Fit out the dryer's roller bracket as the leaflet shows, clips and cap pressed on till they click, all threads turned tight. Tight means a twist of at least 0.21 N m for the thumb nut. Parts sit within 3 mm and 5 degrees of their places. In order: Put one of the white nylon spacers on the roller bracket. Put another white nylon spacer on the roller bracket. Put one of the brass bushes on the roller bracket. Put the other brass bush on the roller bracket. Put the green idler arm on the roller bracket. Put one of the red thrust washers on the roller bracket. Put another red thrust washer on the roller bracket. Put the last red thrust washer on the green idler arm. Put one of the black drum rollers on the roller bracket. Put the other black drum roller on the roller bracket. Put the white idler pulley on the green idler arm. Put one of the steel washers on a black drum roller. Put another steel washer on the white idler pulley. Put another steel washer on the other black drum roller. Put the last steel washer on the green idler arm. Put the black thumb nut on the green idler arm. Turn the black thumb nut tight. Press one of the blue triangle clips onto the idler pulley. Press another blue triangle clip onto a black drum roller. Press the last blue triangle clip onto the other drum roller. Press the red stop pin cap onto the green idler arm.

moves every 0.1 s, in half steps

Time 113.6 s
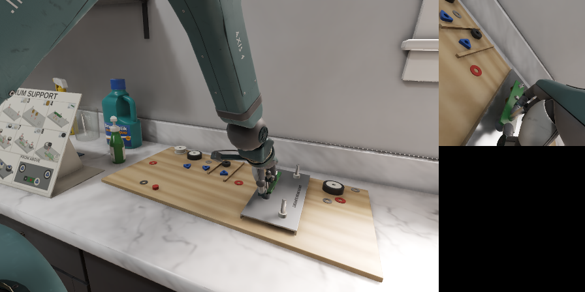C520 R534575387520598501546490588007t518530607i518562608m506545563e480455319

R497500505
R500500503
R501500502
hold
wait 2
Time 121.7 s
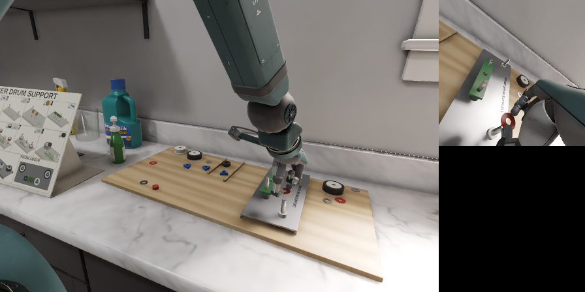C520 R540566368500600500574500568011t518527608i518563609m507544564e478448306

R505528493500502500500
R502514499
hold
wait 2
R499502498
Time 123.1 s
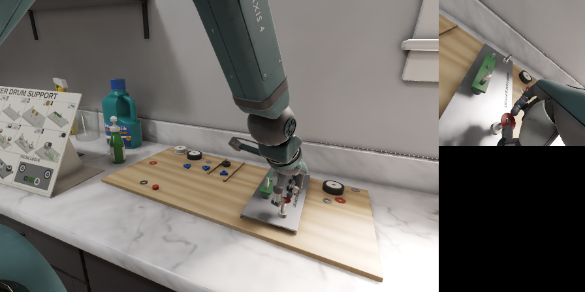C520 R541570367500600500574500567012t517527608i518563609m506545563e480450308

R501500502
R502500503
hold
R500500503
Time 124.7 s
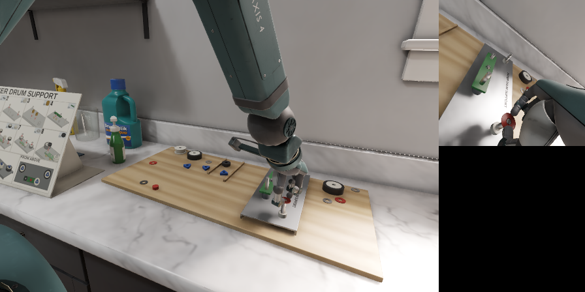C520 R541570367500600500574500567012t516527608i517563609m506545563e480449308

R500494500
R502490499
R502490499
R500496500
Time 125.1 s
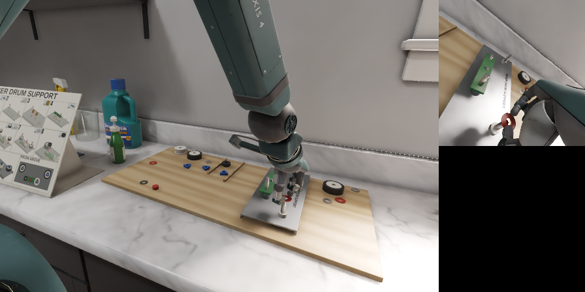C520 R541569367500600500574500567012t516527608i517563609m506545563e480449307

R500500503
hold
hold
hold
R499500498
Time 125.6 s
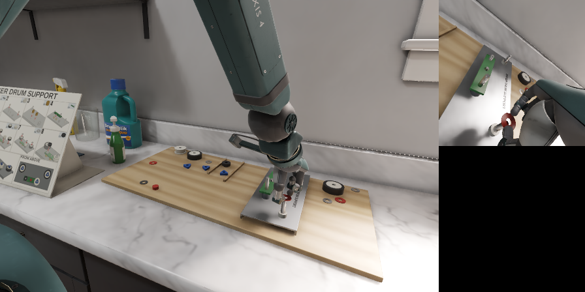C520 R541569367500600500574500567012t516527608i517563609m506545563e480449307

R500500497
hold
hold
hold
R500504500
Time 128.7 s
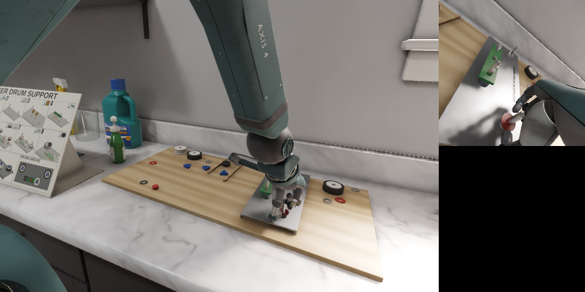C520 R541579367500600500574500567022t516521607i517572608m506544566e485454312

Rm500500509
R500490500m500500506
R500478500m500500502
R500462500
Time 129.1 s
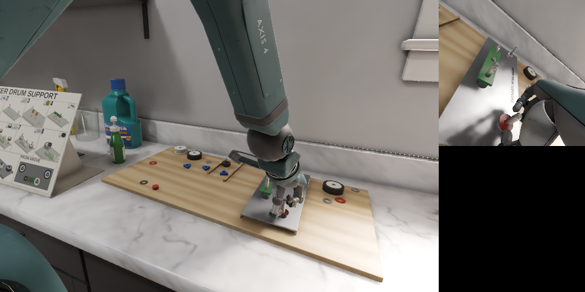C520 R541577367500600500574500567021t516521607i517572608m506544575e484452311

R500448500t500498500i500502500
R504444502
R512448506
R527462515500502500500
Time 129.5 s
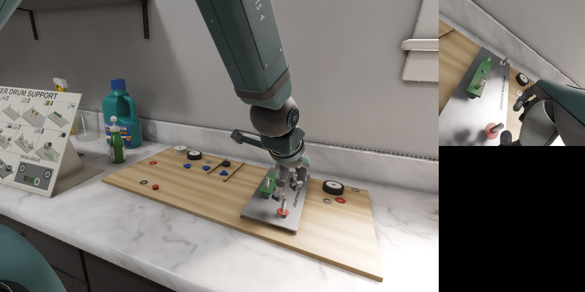C520 R542565368500600500574500567024t516520607i517574608m506543575e478448306

R542476521
R555490528498504501500
R567498534500504500500
R579500539500504500500
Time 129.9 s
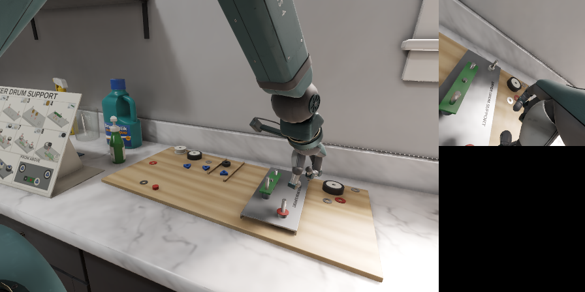C520 R553562374500600500576500565024t516520607i517574608m506543575e483452309

R589500545500504500500
R593500547502504499500
R589500545502504499500
R579504539
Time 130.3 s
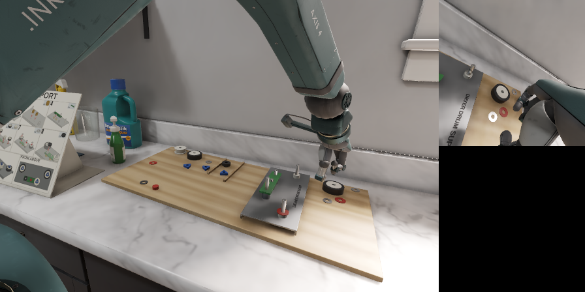C520 R573562384499600500578501563024t516520607i517574608m506543575e495462316

R570510534502502499500
R558524528502502499500
R549540523502502499500
R531552514
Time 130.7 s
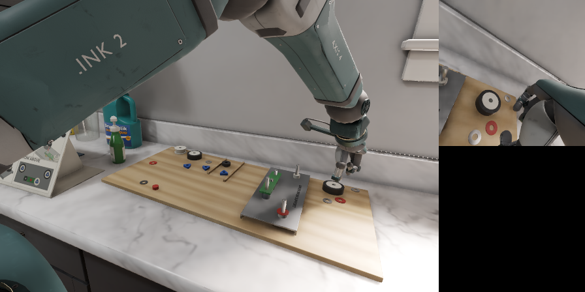C520 R585567390499600499579501561024t516520607i517574608m506543575e503475321

R516554508
R504542502
R500528500
hold
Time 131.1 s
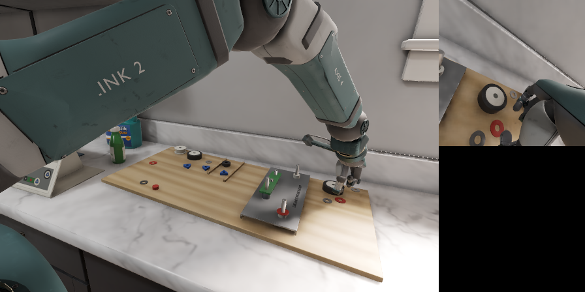C520 R588576391500600500579500561024t516520607i517574608m506543575e506481323

R500504500
hold
hold
R499510498
R499520498
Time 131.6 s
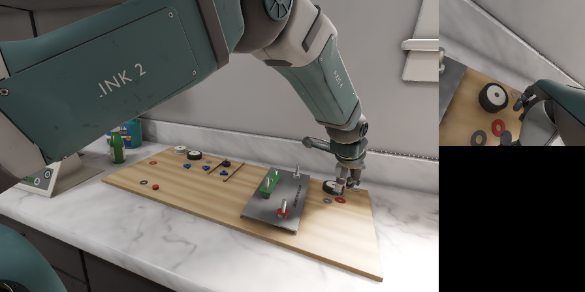C520 R587578391500600500579500561024t516520607i517574608m506543575e506481324

R499530498
R500534500
R500528500
R500518500
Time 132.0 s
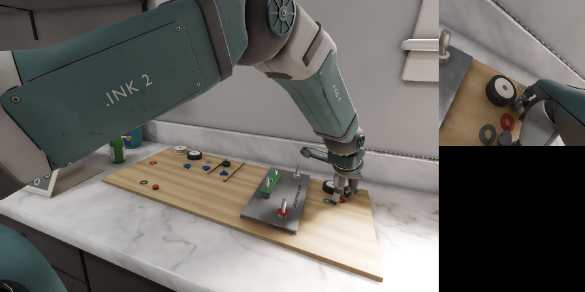C520 R587584391500600500579500561024t516520607i517574608m506543575e508485325

hold
R499504498
Rt500505500i500495501
hold
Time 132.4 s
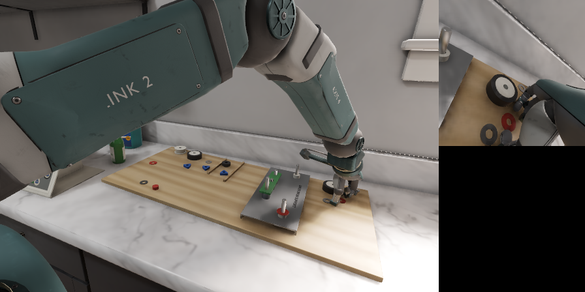C520 R588585391500600500579500561021t516522607i517573608m506543575e508485325

Ri500495500
Rt501503500i501495500
Ri501495500
Ri501495500
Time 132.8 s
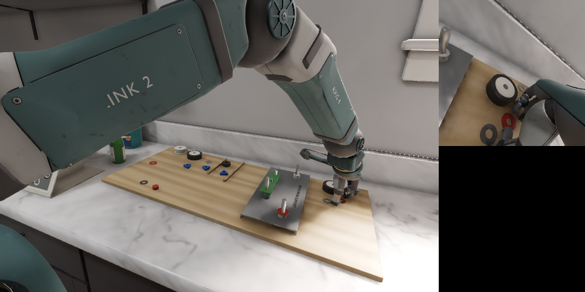C520 R588585391500600500579500561015t517525607i517568608m506543575e508485325

Rt500502500i500495500
Rt500503500i500495500
Rt500504500i500495500
Ri501495500
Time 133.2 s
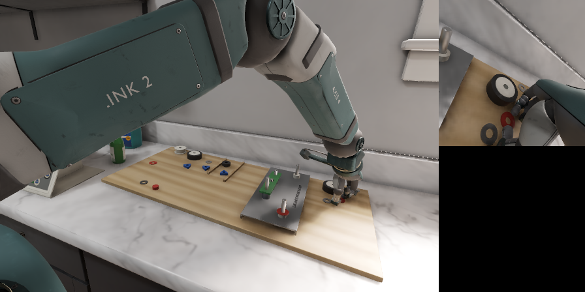C520 R587585391500600500579500561011t517527607i518563608m507543574e508485325

Rt500500499i500499499
Rt501503498i501497498m500500497
hold
Ri500496499m500500497
Rm500500497
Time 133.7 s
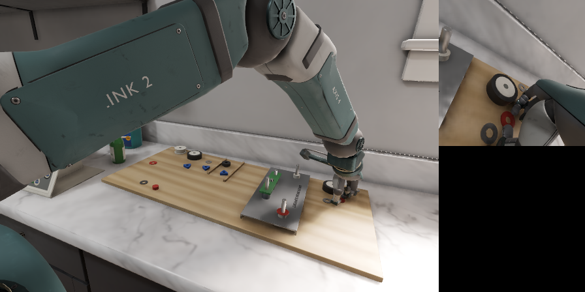C520 R587585391500600500579500561011t518528607i518564608m507543572e508485325

hold
Rm500500497
R500502500t500504498i501494498m500500497
R500492500t500506497i501492497m500500497
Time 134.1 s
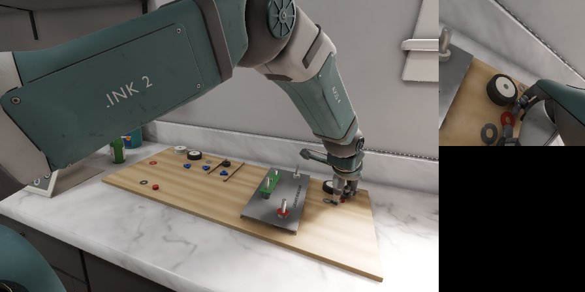C520 R587585391500600500579500561011t518528607i518564608m507544568e508485325

R500478500t500508496i502490496m500500497
R500450500t500509496m500500497
R497428502i502489495m500501498
R487416513500496500500m500501498
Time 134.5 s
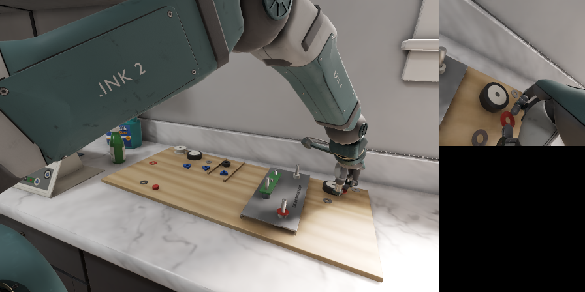C520 R587575391500600500579500561011t517528607i518564608m507544564e506480323

R475418527500494500500
R462436545500490500500
R450456562500488500500
R442480571500486500500
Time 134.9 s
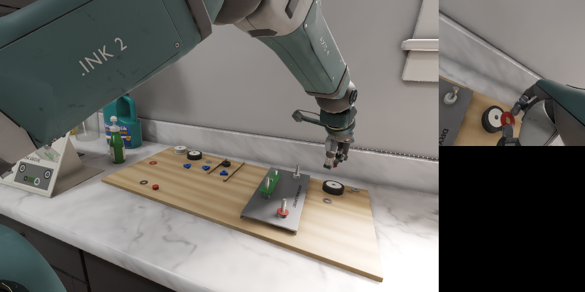C520 R579561400500600500575500567011t517528607i518564608m507545563e500474324

R439494574500486500500
R444504565500486500500
R455510553500490500500
R467526539500492500500
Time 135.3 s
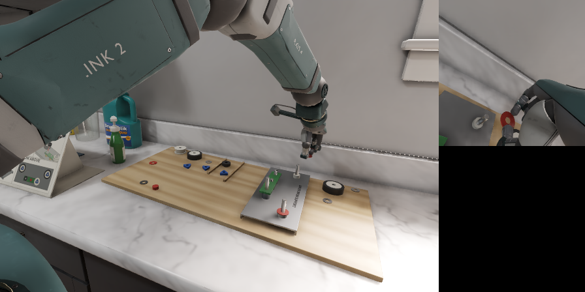C520 R569561413500600500568500573011t517528607i518564608m507545563e496475330

R480538526
R488536514500498500500
R495526504
R498514501
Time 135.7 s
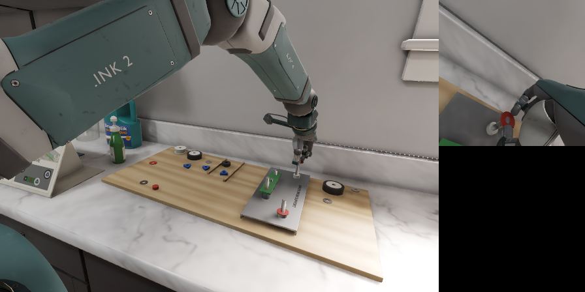C520 R565568418500600500566500575011t517528607i518564608m507545563e496479333

R500506500
hold
hold
R499502498
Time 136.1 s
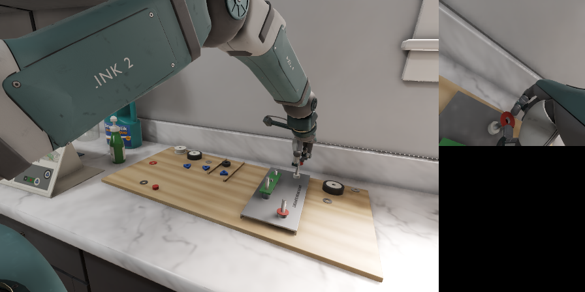C520 R565569418500600500566500575011t517528607i518564608m507545563e496479333

R499504498
R500506500
R500506500
hold
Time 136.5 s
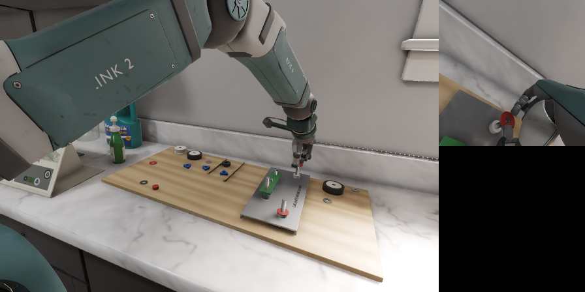C520 R565570417500600500566500575011t517528607i518564608m507545563e496480333

hold
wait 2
R501500502
hold
R498500501500500500500
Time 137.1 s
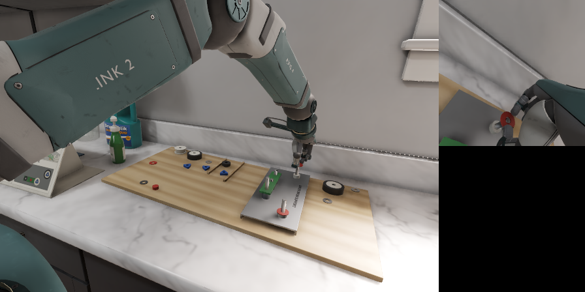C520 R565570418500600500566500575011t517528607i518564608m507545563e496480333

R497498500
R498498497
R499500496t500507497i502491496
R502502496t499504498i501493497
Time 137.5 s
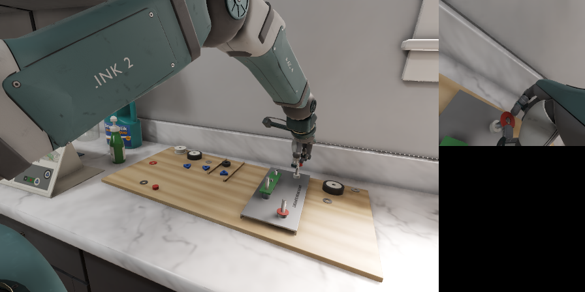C520 R565570417500600500566500575011t517528607i518564608m507545563e496479333

R503502498i501494497
R503502500i501493497
R502500503t500504498
R500500503t500503498i501494498
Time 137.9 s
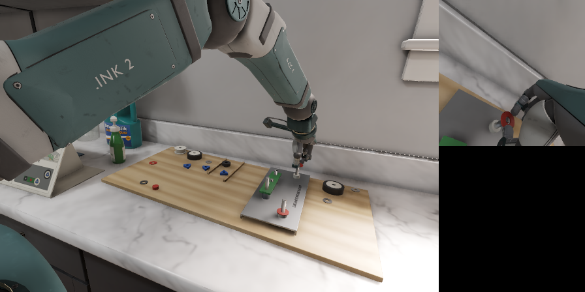C520 R565570417500600500566500575011t517528607i518564608m507545563e496480333

hold
R499500498i501494497
R499500498
hold
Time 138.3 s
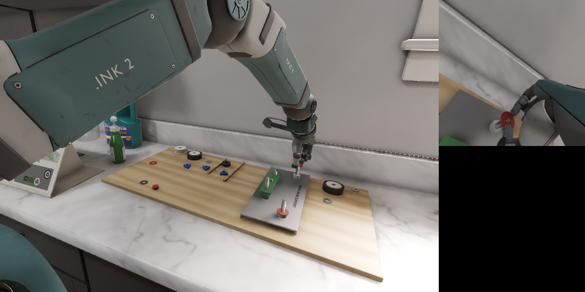C520 R565570417500600500566500575011t517528607i518564608m507545563e496480333

hold
R500494500
R500488500
R500490500
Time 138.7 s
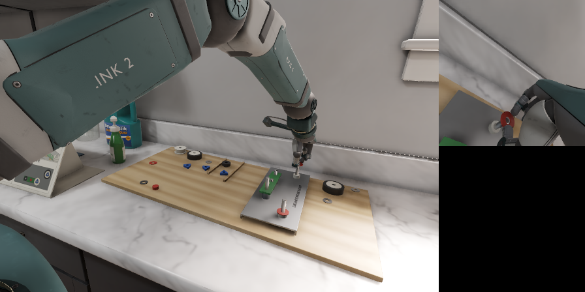C520 R565569417500600500566500575011t517528607i518564608m507545563e496479333

hold
hold
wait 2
R500504500
R500506500
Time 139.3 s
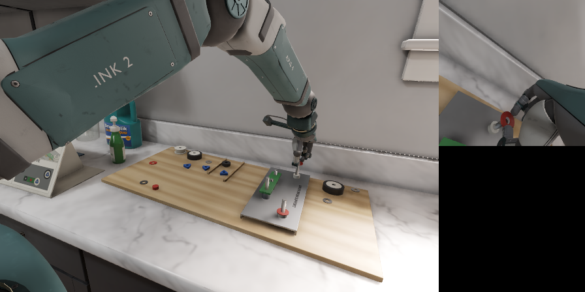C520 R565569417500600500566500575011t517528607i518564608m507545563e496479333

R500508500
R500506500
hold
hold
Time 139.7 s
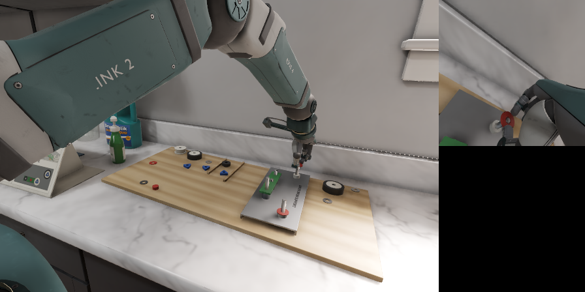C520 R565570418500600500566500575011t517528607i518564608m507545563e496480333

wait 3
R501500502
hold
R498500501
R497498500
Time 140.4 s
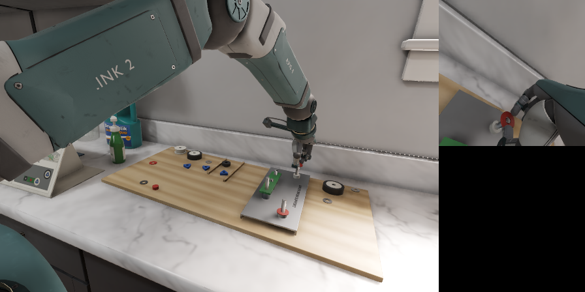C520 R565570418500600500566500575011t517528607i518564608m507545563e496480333

R498498497
Rt500505497i501493497
R500500497
R502502499t500503498i501494497
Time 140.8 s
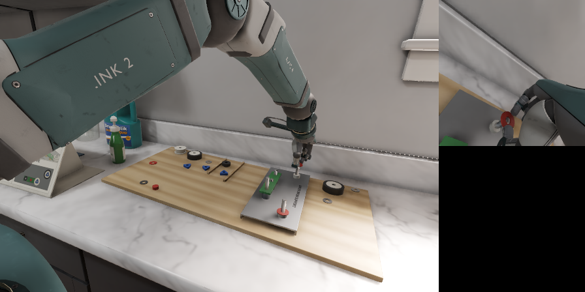C520 R565570417500600500566500575011t517528607i518564608m507545563e496479333

R504502499
R504500502
hold
R498500501
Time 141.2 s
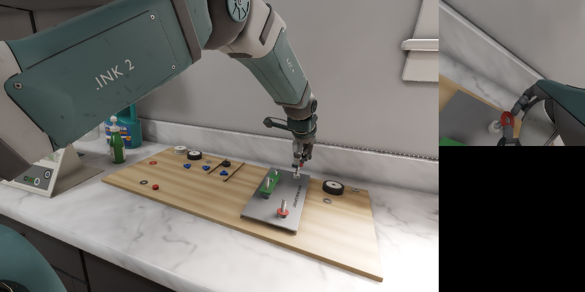C520 R565570418500600500566500575011t517528607i518564608m507545563e496480333

R497502500
hold
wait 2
R500508500
R500520500
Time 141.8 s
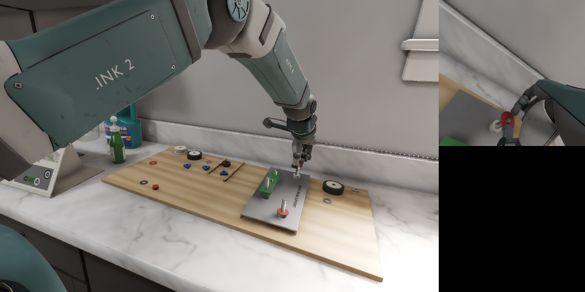C520 R565571417500600500566500575011t517528607i518564608m507545563e496480333

R500530500
R500536500
R500530500
R500518500
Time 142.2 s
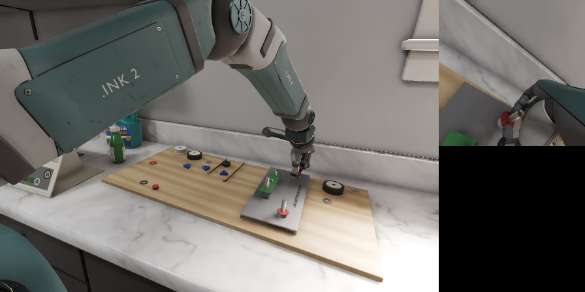C520 R565577417500600500566500575011t517528607i518564608m507545563e497483335

hold
hold
hold
hold
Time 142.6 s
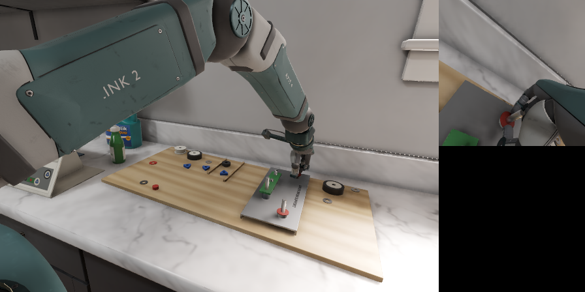C520 R565579418500600500566500575011t517528607i518564608m507545563e498484335

Rt500502499i501497499
Rt500500499i500499500
Rt500498500i500502500
Rt499495500i499505500
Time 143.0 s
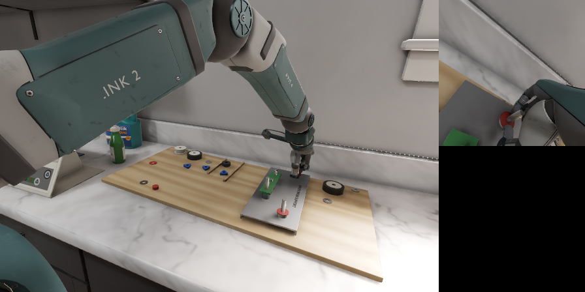C520 R565579417500600500566500575011t517528607i518564608m507545563e498484335

Rt499493501i499509500m500499503
Rt500496500m500500506
Ri499503499m500499507
Ri500500499m500500506
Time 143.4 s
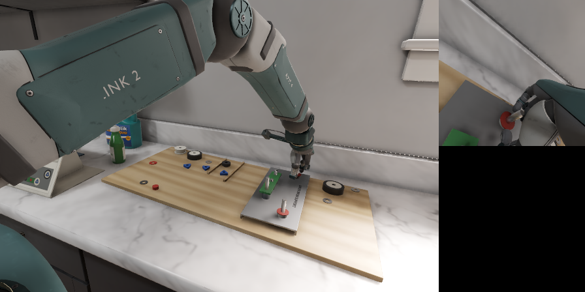C520 R565579418500600500566500575021t516522607i517572608m507544569e497484335

R502496499t500500499m500500505
R502486499
R500470500
R500452500m500500501
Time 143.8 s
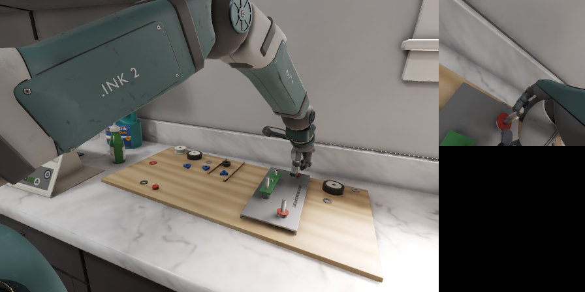C520 R565576417500600500566500575021t516522606i517572607m507544573e497482334

R496442501t500498500i500502500
R490444500
R478454505500496500500
R462470510500494500500
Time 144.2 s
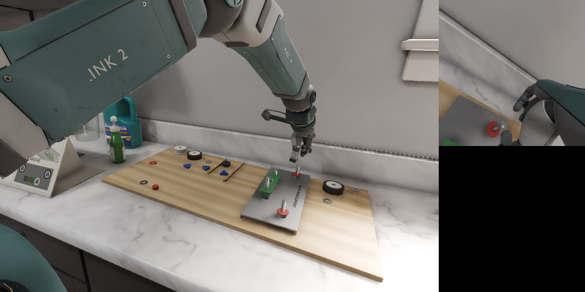C520 R563564418500600500565500576023t516520606i517574607m507544574e494476332

R446484515500492500500
R430494517500490500500
R416500520498488501500
R403500523498486501500
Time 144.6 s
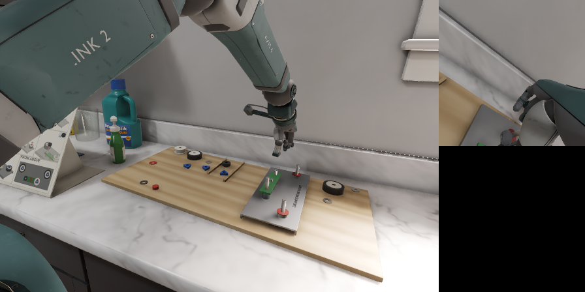C520 R548562421500600500559500581024t517520606i517574607m507544574e487470332

R396500526500484500500
R393500526500482500500
R393500526500482500500
R391500527500482500500
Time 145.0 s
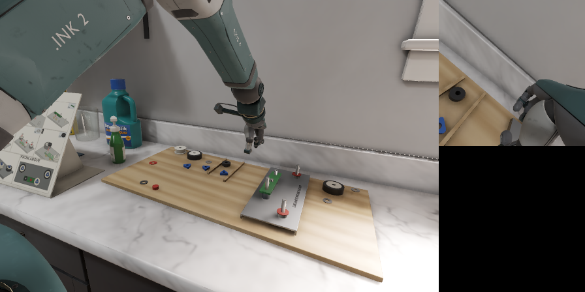C520 R529562426501600500550500587024t517520606i517574607m507544574e478465333

R390500525498482501500
R391500527498482501500
R391500527501482502500
R391500527501482502500
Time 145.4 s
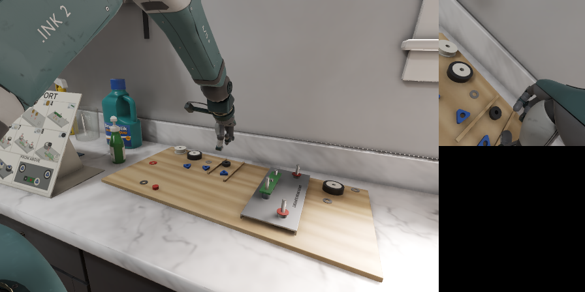C520 R503562432500600500536500593024t517520606i517574607m507544574e469462334

R390500525500482500500
R390500525498480501500
R391500527500482500500
R393500526500482500500
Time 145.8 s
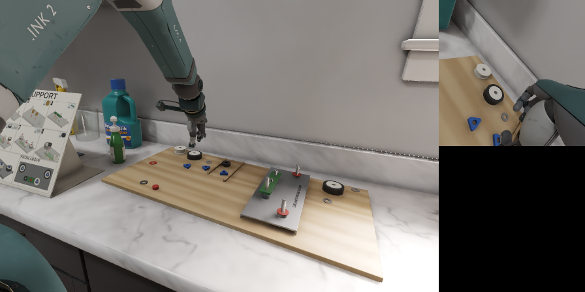C520 R480562437500600500522500597024t517520606i517574607m507544574e461462336

R392500524500482500500
R395500524500482500500
R400502522500484500500
R412508521500486500500
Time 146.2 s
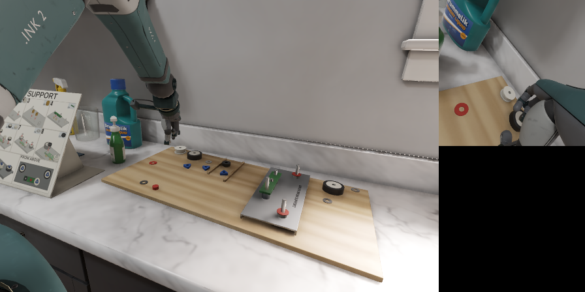C520 R459562442500600500509500600024t517520606i517574607m507544574e453463339

R424522517500488500500
R436540515500490500500
R452554510501492502500
R474562505
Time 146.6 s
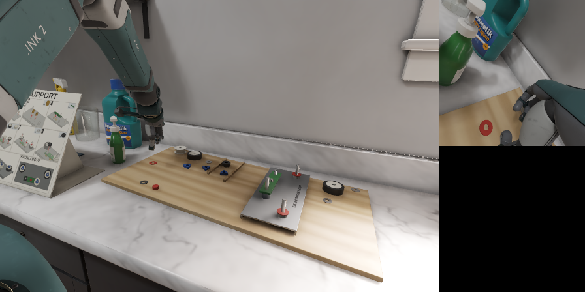C520 R445570446500600500501500600024t517520606i517574607m507544574e448468344

R487552503
R496536501
R499520498
hold
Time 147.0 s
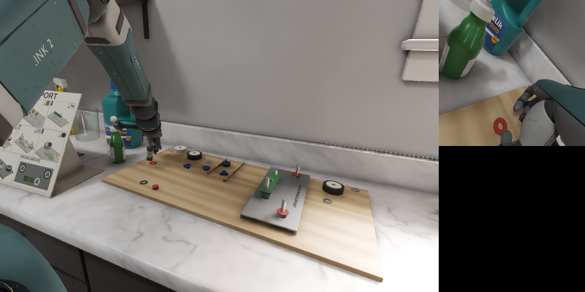C520 R443579446500600500500500600024t517520606i517574607m507544574e447472347

hold
R500500500
hold
R500504500
R502510499
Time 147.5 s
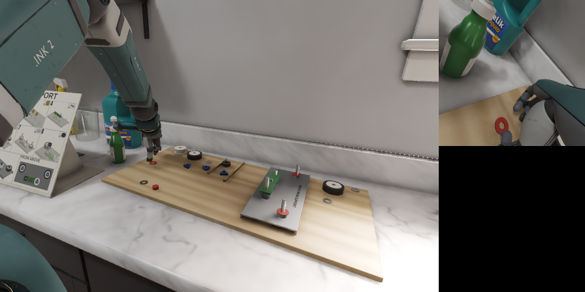C520 R443580446500600500500500600024t517520606i517574607m507544574e447473347

R502518499
R501524502
R501524502
R500518500
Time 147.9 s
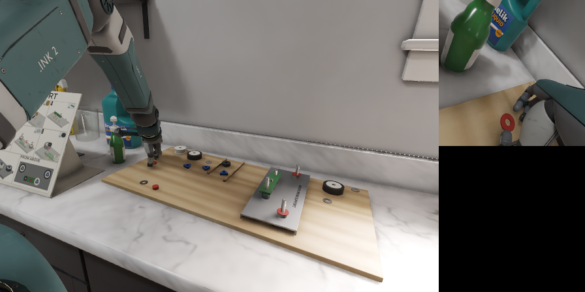C520 R444584446500600500501500600024t517520606i517574607m507544574e447475349

R500510500
hold
hold
Rt500504500i500496501
hold
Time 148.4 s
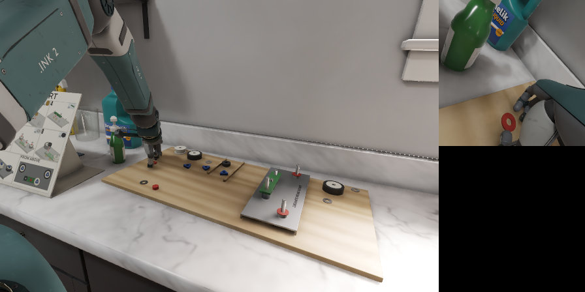C520 R444585446500600500501500600023t517520606i517573607m507544574e447476349

R500504497i500495500
Rt501503500i501495500
Ri501495500
Rt501502500i501495500
